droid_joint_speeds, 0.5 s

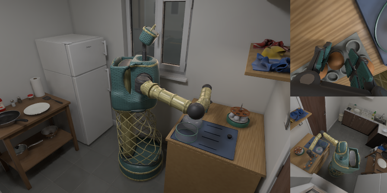R joints 86 40 87 117 85 86 148, 633 -65 53, 0 0 -100, -94 -34 0, 48. Torso joints 662. Base. Camera 319 -1563 956, -15 87 -47, 99 17 0

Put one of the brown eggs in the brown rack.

[0.01, 0.00, -0.02, 0.00, 0.00, -0.02, 0.00, 0.57, -0.003, 0.000, 0.000, 0.000]
